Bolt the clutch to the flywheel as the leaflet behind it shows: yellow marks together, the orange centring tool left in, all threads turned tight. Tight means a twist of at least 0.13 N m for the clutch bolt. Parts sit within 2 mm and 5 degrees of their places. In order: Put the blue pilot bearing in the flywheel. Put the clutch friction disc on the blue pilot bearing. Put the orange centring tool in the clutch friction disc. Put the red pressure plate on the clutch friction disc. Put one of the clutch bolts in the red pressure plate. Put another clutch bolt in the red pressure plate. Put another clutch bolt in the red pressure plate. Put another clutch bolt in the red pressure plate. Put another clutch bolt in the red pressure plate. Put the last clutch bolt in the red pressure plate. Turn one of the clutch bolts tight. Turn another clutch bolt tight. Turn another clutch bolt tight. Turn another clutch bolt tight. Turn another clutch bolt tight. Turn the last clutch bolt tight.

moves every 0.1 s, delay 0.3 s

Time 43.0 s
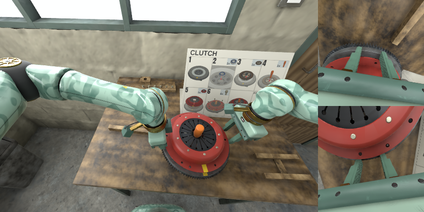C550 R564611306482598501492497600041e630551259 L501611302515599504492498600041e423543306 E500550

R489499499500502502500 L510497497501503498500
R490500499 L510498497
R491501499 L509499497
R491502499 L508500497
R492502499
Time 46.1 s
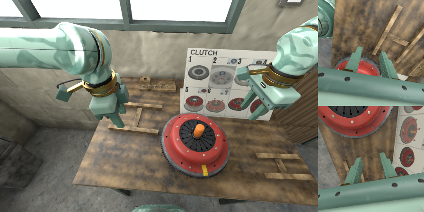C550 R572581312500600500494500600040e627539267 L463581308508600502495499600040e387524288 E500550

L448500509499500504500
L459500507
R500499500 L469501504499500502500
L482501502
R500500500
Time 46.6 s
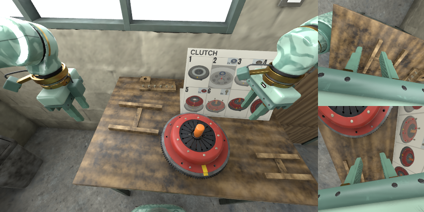C550 R572581312500600500494500600040e627539268 L433580313502600500495500600040e372527271 E500550

L499500500
hold
hold
hold
hold
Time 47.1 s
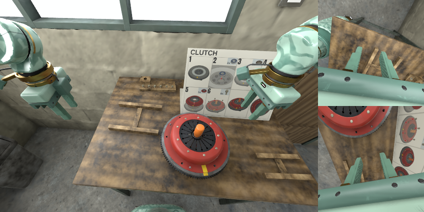C550 R572581312500600500494500600040e627539268 L427581314500600500495501600040e371528269 E500550

R499499500
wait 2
R500500500
hold
B500500498
B500501490
B499503478
B498505465
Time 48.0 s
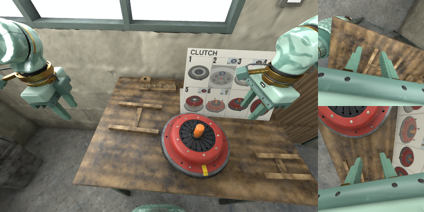C550 R572581313500600500494500600040e627539268 L427581314500600500495500600040e371528269 E500550

B498506454
B498508444
B498509436
B498510428
B497510424
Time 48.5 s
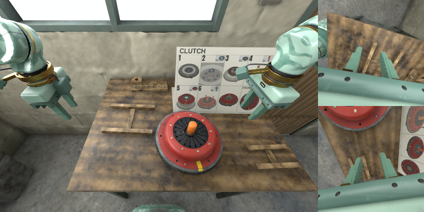C550 R572581313500600500494500600040e628539265 L427581314500600500495500600040e372528272 E500550

B497511419
B497511417
B497511419
B497510421
B498510425
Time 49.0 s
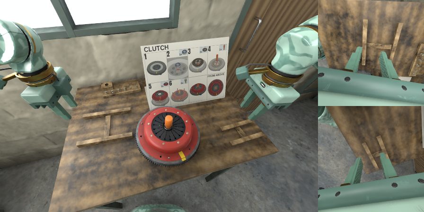C550 R572581313500600500494500600040e628539264 L427581314500600499495501600040e372528273 E500550

B498509432
B498508440
B498507449
B498506460
B499504472
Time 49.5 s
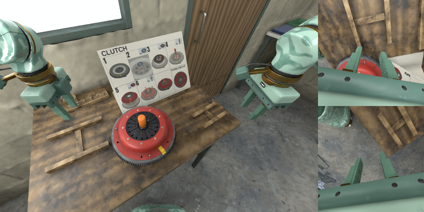C550 R572581313500600500494500600040e628539265 L427581314500600499495501600040e372528271 E500550

B500502484
hold
hold
hold
L487507504500506500482
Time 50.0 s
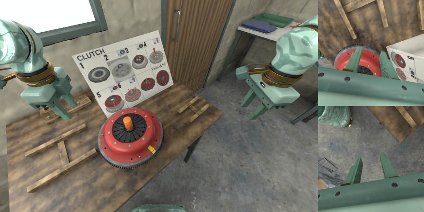C550 R572581313500600500494500600040e627539268 L427581314500600499495501600040e371528269 E500550

L472515510500512500500
L459522515500517500500
L453525518501520500500
L450527519501521500500
L449528520501522500500
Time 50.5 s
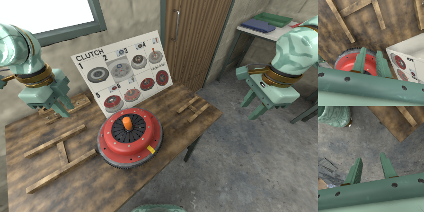C550 R572581313500600500494500600040e627539268 L419585316500600499506501600022e368532265 E500550

L448528520501522500500
L448528520502522500500
L448528519502522500500
L450527519502521501500
L456524517501519501500e505506510
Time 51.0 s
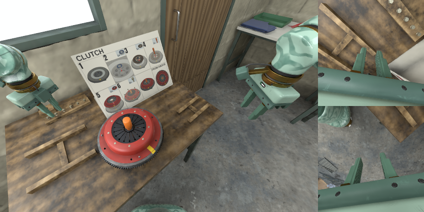C550 R572581313500600500494500600040e627539268 L393599326501600499543501590022e366539261 E500550

L463520515501516501500
L473517511502512501500
L484515506502508501500
L493509503
L498503502
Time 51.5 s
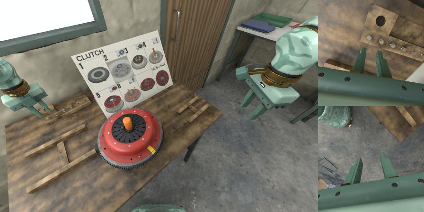C550 R572581313500600500494500600040e627539268 L370613335501600499571500571022e369544265 E500550

L500500501500500500500
L500499500
hold
hold
L501501499501501500500
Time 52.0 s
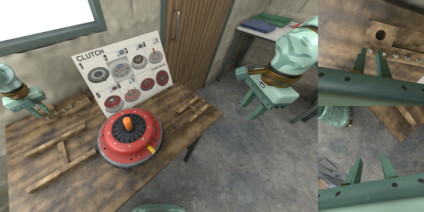C550 R572581313500600500494500600040e627539268 L368616336500600500574500567022e369545266 E500550

L501503499
L501508499
L500511499
L500511499
L500509500
